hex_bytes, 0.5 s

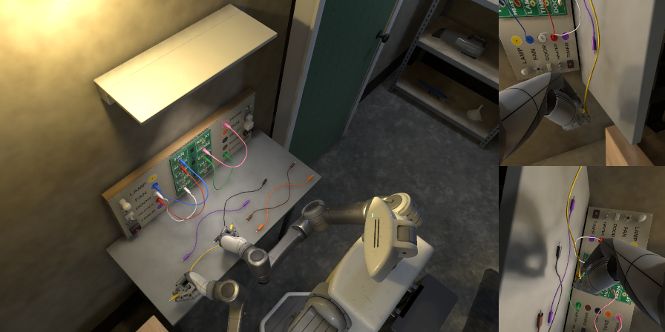R 5 1409 622, 3 52 85, -100 -3 5, 0, tips 16 38 135, 18 61 136, 7 48 69, -11 45 61. L -181 1409 364, -76 52 -38, 46 2 -89, 1, tips 16 -37 135, 17 -60 137, 7 -49 68, -11 -46 61. Base. Camera 1492, 5 83 55, 100 -6 0

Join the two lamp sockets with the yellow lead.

5EC86D7985058937F2FFF80080080080080080080080D7FB80080080072B6115A7BE58E58AFFFF80C7DA7F280881C7F98008008007F97F07FB800800800
